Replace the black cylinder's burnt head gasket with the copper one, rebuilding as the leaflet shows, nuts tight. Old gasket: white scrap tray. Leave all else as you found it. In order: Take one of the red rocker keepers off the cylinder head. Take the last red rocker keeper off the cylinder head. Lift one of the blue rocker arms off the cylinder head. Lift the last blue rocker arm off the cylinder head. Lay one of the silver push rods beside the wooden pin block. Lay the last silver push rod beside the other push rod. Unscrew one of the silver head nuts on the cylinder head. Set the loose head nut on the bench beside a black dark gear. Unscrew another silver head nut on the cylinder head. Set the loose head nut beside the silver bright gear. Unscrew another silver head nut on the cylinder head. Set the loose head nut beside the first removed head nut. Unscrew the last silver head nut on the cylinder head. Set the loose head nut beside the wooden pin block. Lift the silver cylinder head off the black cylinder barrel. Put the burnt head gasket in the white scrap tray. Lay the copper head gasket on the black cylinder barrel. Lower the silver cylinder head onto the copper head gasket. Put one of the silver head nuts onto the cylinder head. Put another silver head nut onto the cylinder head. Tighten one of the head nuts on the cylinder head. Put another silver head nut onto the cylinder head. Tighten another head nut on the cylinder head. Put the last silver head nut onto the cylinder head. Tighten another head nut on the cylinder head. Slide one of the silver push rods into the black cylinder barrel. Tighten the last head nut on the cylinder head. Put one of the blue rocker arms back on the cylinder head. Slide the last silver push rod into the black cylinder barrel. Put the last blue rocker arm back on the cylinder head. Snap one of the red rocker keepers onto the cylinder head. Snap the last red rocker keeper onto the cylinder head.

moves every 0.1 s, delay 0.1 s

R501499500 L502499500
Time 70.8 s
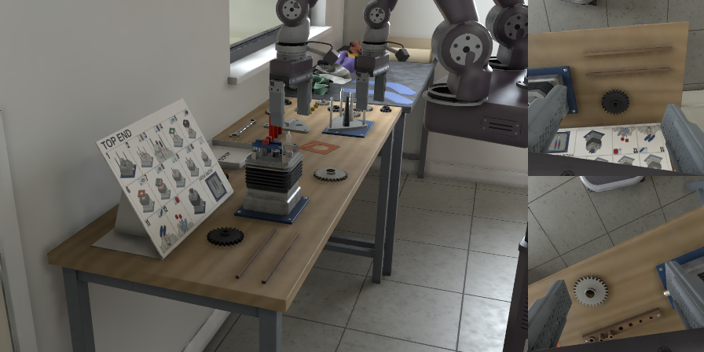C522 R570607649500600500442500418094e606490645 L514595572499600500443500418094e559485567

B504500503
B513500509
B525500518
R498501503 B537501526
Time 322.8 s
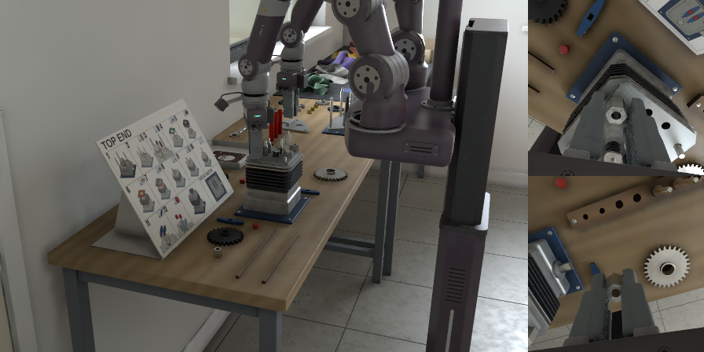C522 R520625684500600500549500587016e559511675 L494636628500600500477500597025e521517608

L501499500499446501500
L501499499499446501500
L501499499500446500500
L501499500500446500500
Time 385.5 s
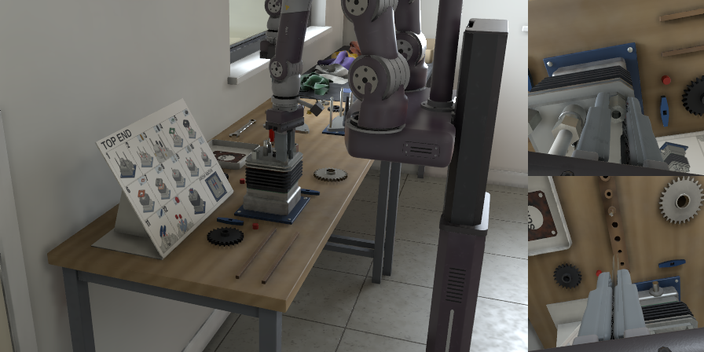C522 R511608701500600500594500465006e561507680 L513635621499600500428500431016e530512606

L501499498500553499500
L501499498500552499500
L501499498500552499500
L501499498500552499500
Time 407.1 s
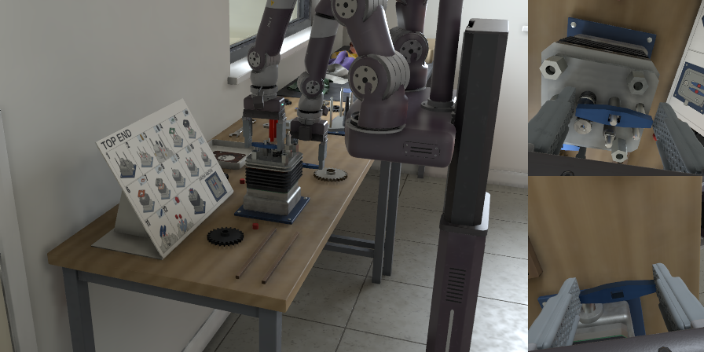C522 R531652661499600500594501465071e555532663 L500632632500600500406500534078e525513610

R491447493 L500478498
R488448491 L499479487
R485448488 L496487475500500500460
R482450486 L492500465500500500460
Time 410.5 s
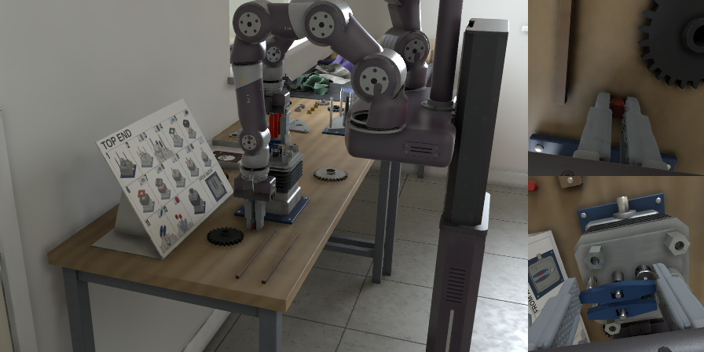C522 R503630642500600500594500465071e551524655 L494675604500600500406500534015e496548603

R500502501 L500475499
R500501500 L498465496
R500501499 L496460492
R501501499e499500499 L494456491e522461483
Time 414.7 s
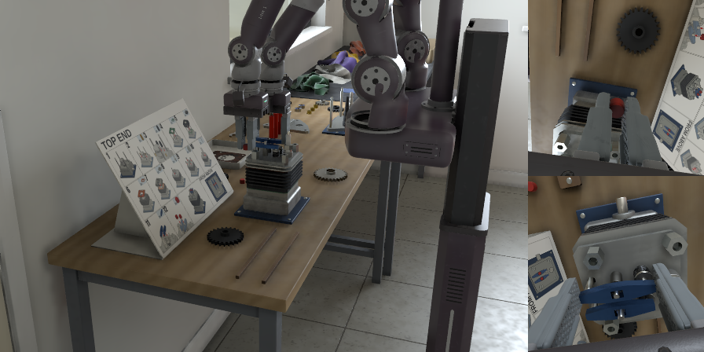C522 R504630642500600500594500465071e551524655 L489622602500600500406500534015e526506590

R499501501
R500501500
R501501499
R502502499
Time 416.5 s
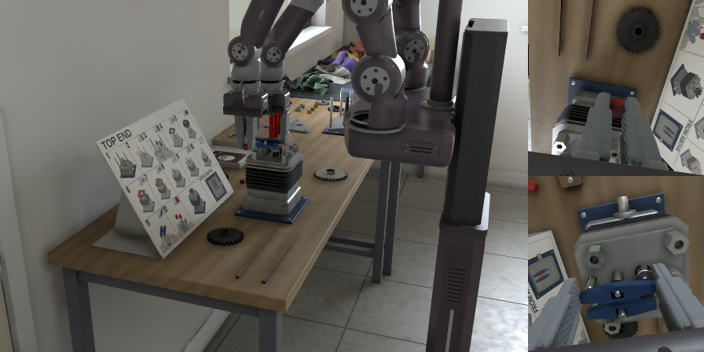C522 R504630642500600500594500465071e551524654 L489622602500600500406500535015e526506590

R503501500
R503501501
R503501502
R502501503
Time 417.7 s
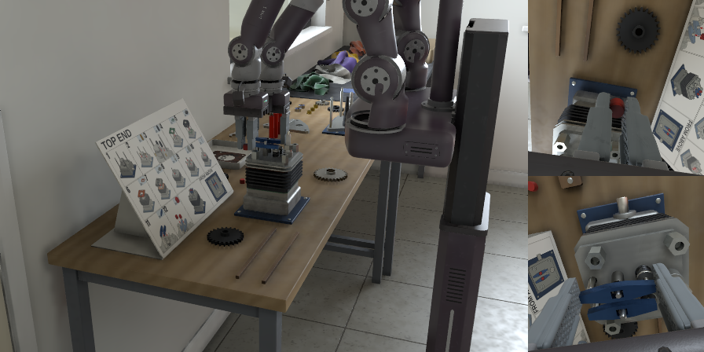C522 R503630642500600500594500465071e551524655 L489622602500600500406500534015e526506590

hold
R503503500
R501501500
hold
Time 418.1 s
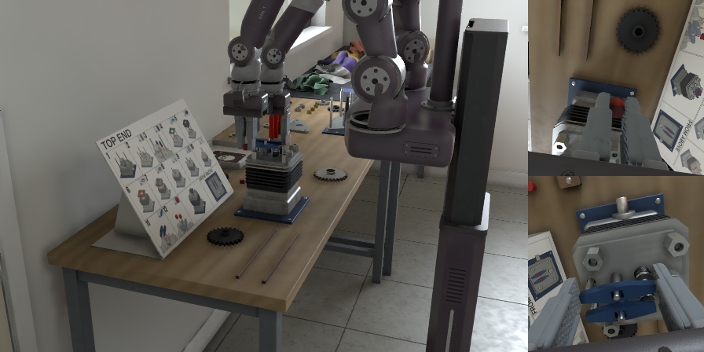C522 R504631642500600500594500465071e551524655 L489622602500600500406500534015e526506590

hold
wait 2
R501500500
R501501500500500500510
R501500500500500500507
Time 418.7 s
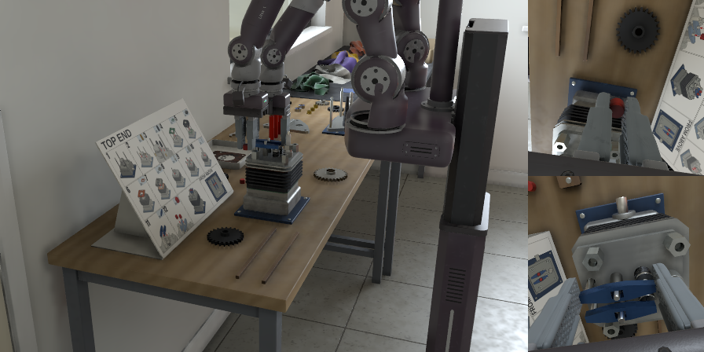C522 R504632642500600500594500465071e551524654 L489622602500600500406500534015e526506590

R503500500
hold
R502497500
R501486501
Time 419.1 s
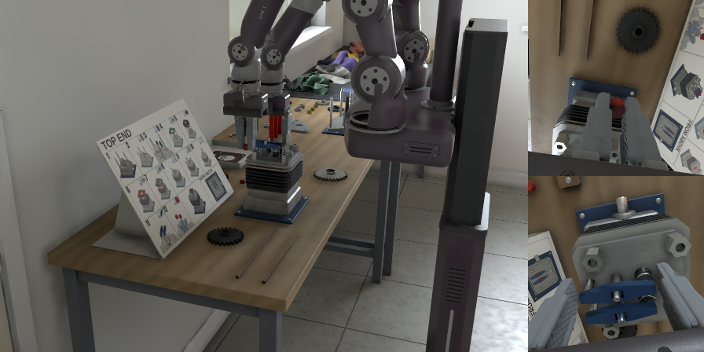C522 R504632642500600500594500465077e551525654 L489622602500600500406500534015e526506590

R500475504 L502499502
R496476517 L506497513
R492486532500500500460 L510495527
R486501542500500500460 L513494539
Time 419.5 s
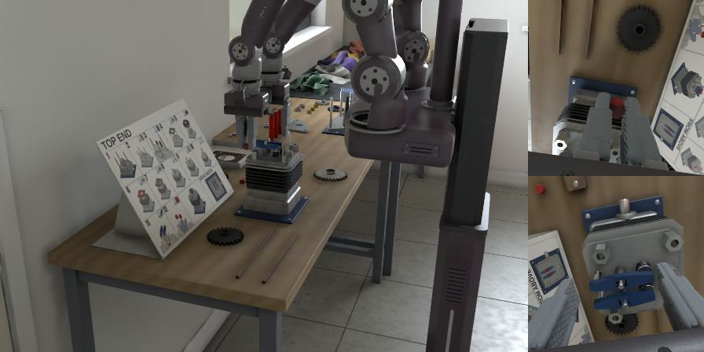C522 R503624645500600500594500465078e553520657 L490621604500600500406500534015e526506591

R483515545500500500473 L515495546
R482527543 L516500548
R482534538 L516506545
R482539532 L514510536
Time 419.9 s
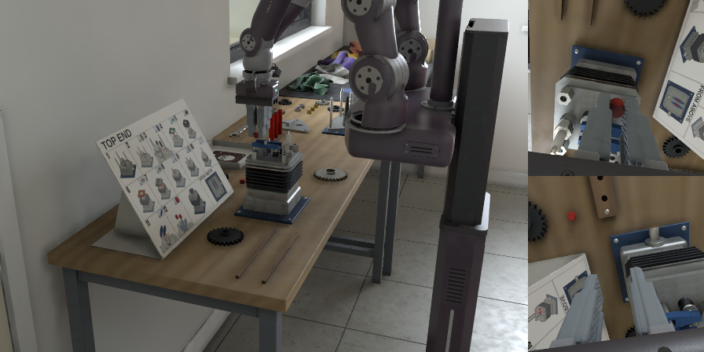C522 R496629664500600499594499465029e547525665 L496620622500600499406500534015e530506600

R483543528 L510512526
R483546523 L506508514
R483546519
R487541513
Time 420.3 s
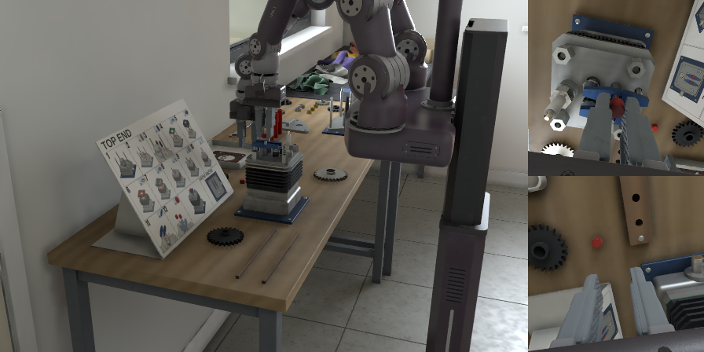C522 R489648677501600499594499465029e535539672 L501625634500600500406500535015e530510608

R492533508
R497518503
R500506500
hold
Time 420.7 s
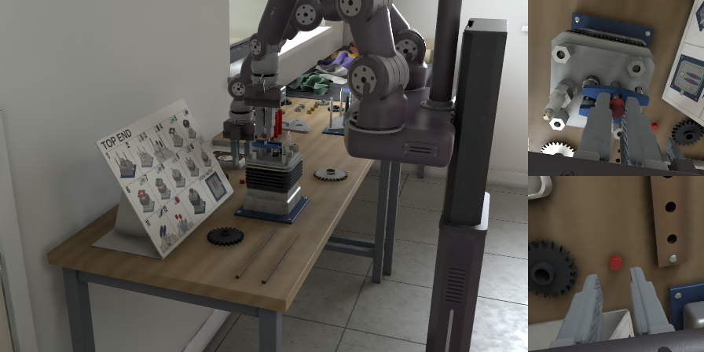C522 R484661681501600499594499465029e529551675 L501625634500600500406500534015e530510608

hold
hold
hold
hold
L501499499
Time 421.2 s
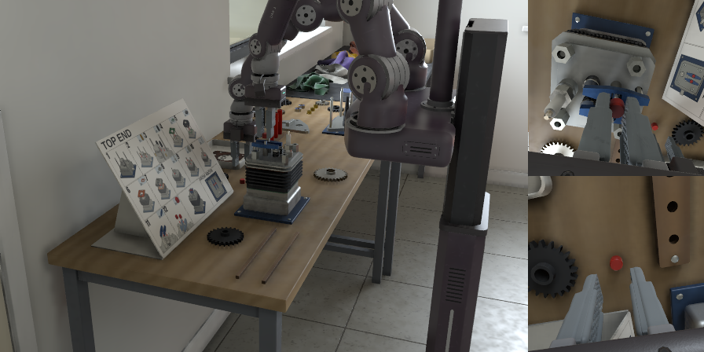C522 R484662681500600500594500465029e529552675 L501625634500600500406500534015e530510608

hold
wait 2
R501510500 L501504500500501500500
R501521500 L501507499
R500524500 L501507499
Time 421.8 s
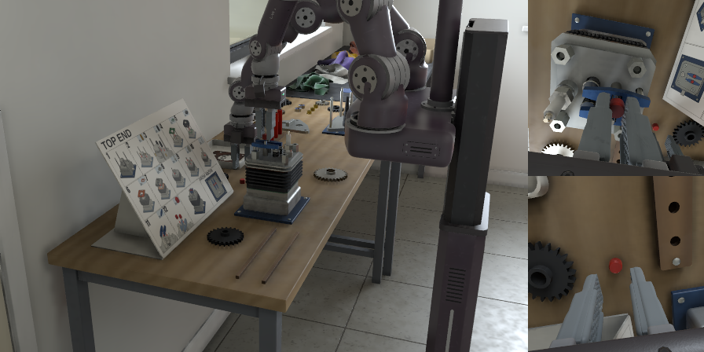C522 R485665681500600500594500465029e529553675 L501626634500600500406500535015e529510608

R500521500 L501505500
R501516499 L501503500
R502511499
R501505500
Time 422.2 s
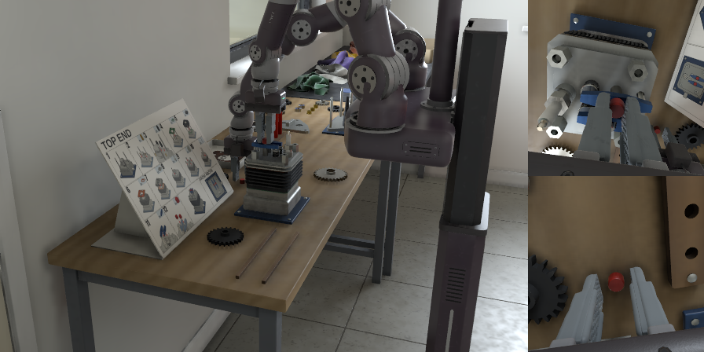C522 R484674681500600500594500465029e527561675 L501628634500600500406500535015e528512609

hold
hold
R501498499501500500471
R501499499
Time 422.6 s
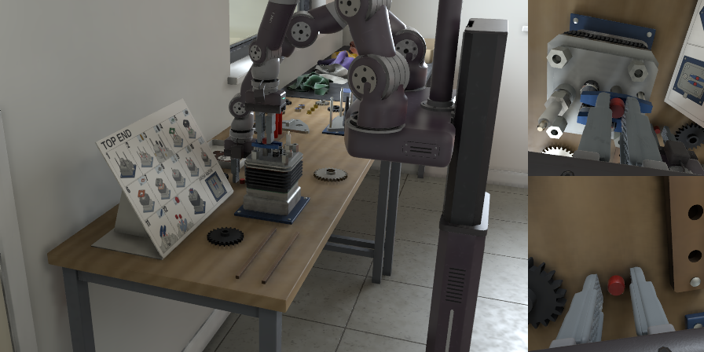C522 R484675681500600500594500465028e526562675 L501628634500600500406500535015e528512609

hold
hold
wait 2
R501487500 L501503500
R501473500 L501507500
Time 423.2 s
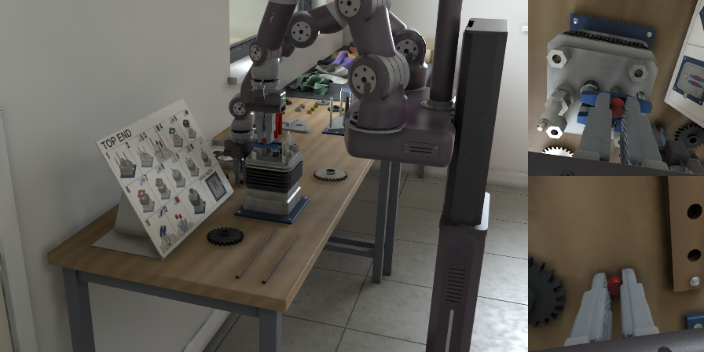C522 R485674681500600500594500465015e526562675 L501628634500600500406500535015e528512609

R504463499 L501509499
R508458498 L500512499
R512455498 L500513499
R515453498
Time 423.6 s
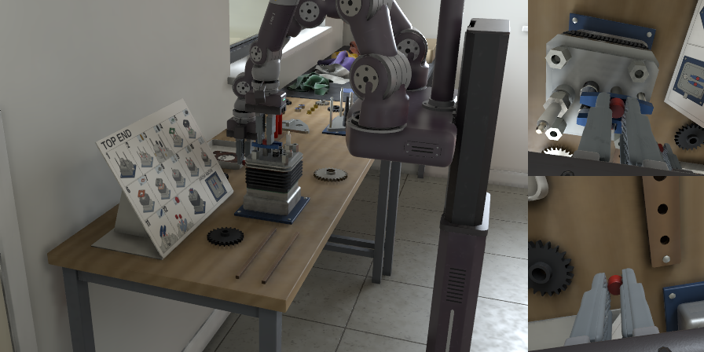C522 R487657680499600501594501465015e530549674 L501629634500600500406500535015e527512610

R517453498
R518453497
R518453497
R518455497
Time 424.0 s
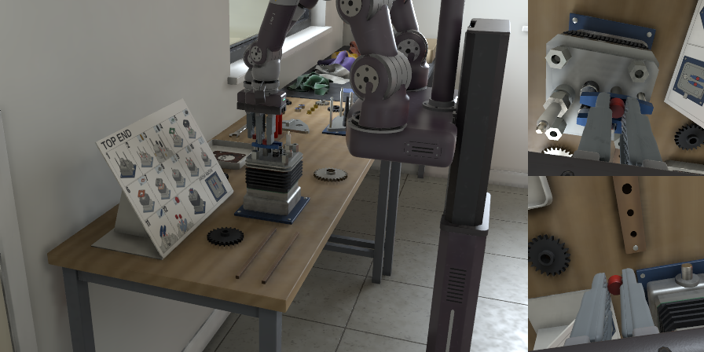C522 R495637679499600501594501465015e541531673 L501629634500600500406500535015e527512610

R516462497
R511471498
R505484499
hold
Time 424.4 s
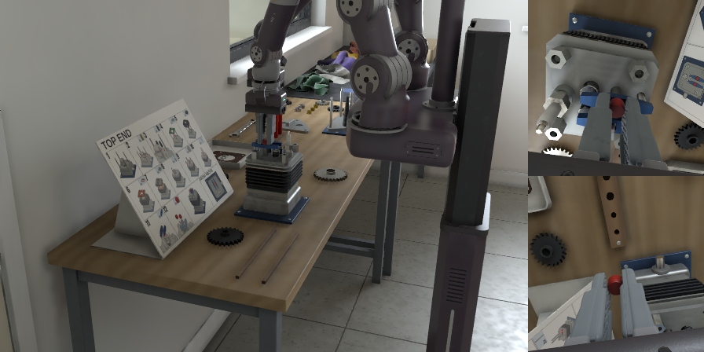C522 R502622677499600501594501465015e552519671 L501629634499600500406499535015e527512610

hold
hold
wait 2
R498500501
R496500501
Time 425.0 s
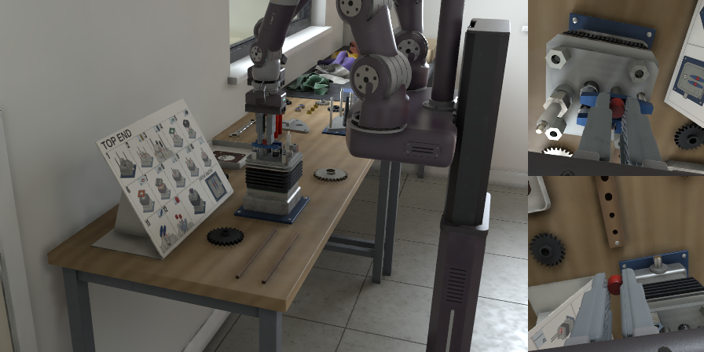C522 R502622677500600501594500465015e553519671 L501629634500600500406500535015e527512610

hold
hold
L500512499
L500505499
L500499499
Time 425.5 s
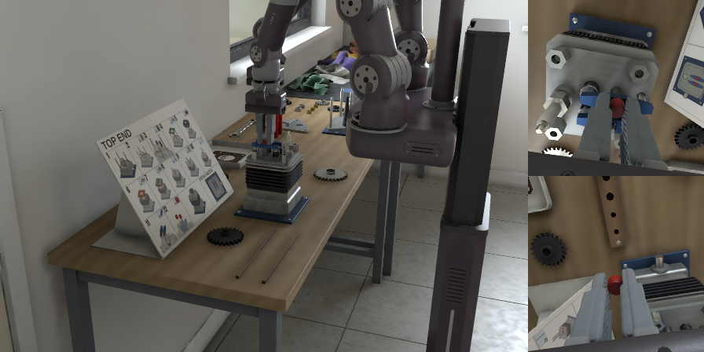C522 R501622678500600501594500465015e552519671 L501629634500600500406500535015e527512610

L500497499
hold
hold
hold
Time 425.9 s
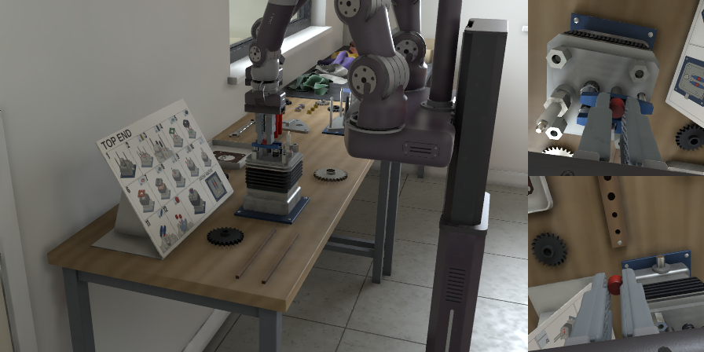C522 R501622678500600500594500465015e553519671 L501629634501600500406501535015e528512609

L500498500
L500499500500500501511
hold
hold
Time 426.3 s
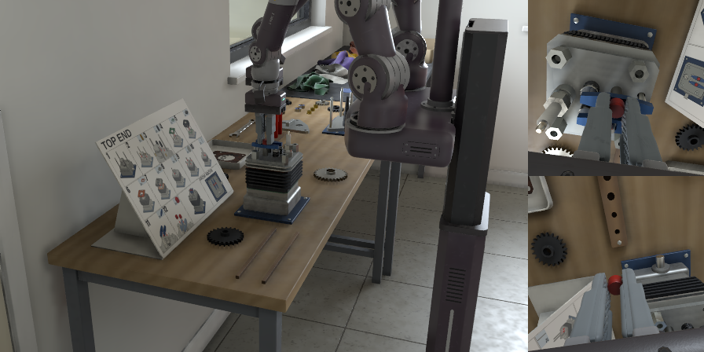C522 R501622678500600501594500465015e553519671 L501629634500600500406500535021e528512610

L501500499
hold
hold
L501498499
L501487499
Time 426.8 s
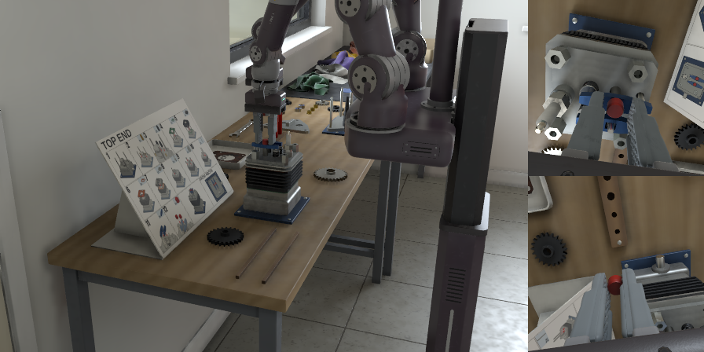C522 R501622678500600501594500465015e552519671 L501629634500600500406500535026e528512610

R501499497 L500476497
R502496484 L496473486
R503493469 L492477473500500500540
R504491456 L487484462500500500540
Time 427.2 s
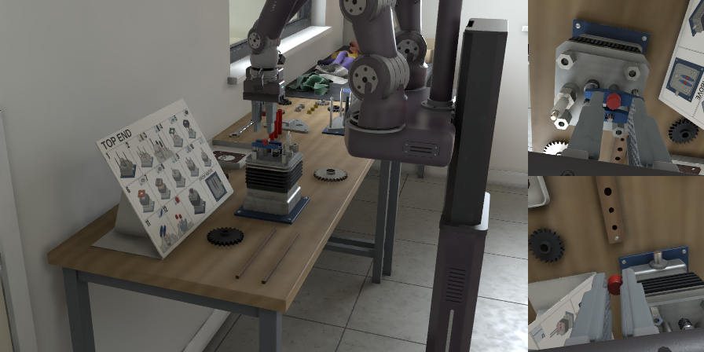C522 R501621673500600501594500465015e553518670 L499619630499600500406499535027e532507604

R504493449499500500500 L484490455500500499540
R505501448 L483497453499500500528
R505510450 L484502452499500500500
R504515458 L484503452
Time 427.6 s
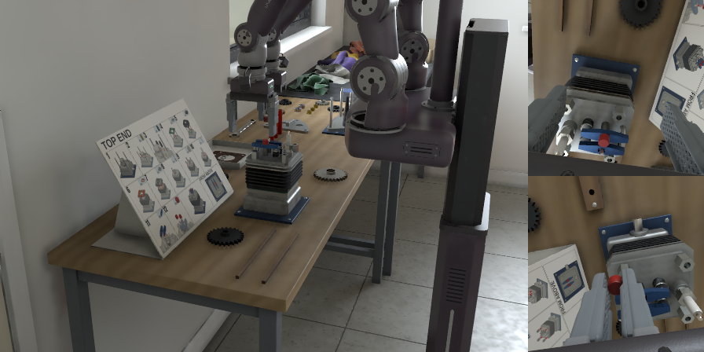C522 R502620652500600501594500465015e554517661 L492616611500600501406500535094e531504594

R503514469 L485504454
R503508483 L488503461
L492502470
R502499500 L497501484
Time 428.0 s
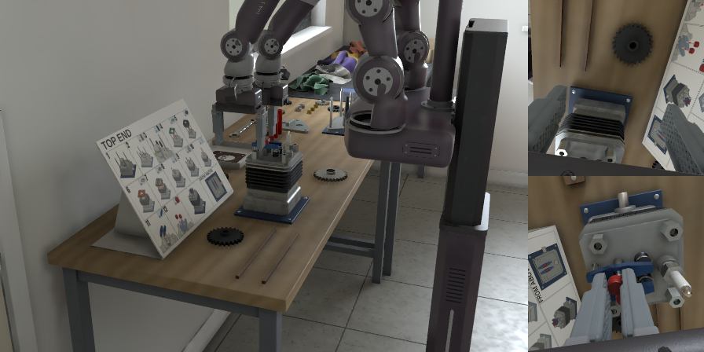C522 R502625640500600500594500465015e552521654 L485617593501600501406500535094e527505586

hold
hold
hold
L501499500
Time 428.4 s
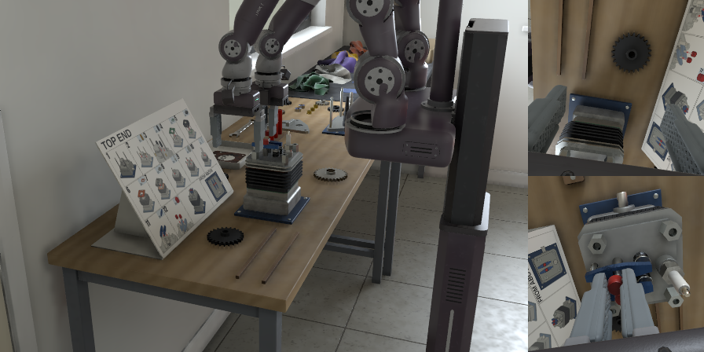C522 R502625641500600500594500465015e552521654 L484618590500600500406500535094e526505584

hold
R502499500
R504499500
hold
hold
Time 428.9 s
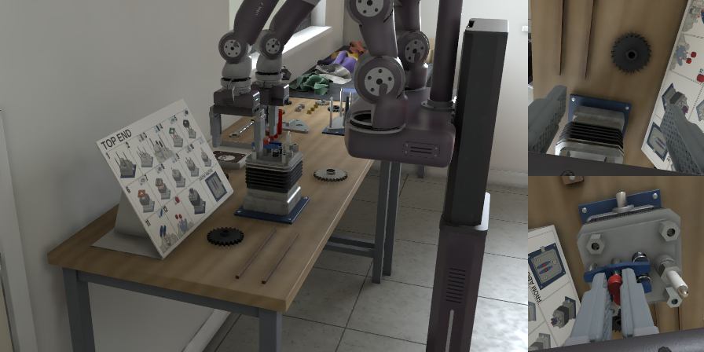C522 R503625640500600500594500465015e552520654 L484618590500600500406500535094e526505584

hold
R501503501
R502506501
R502507501
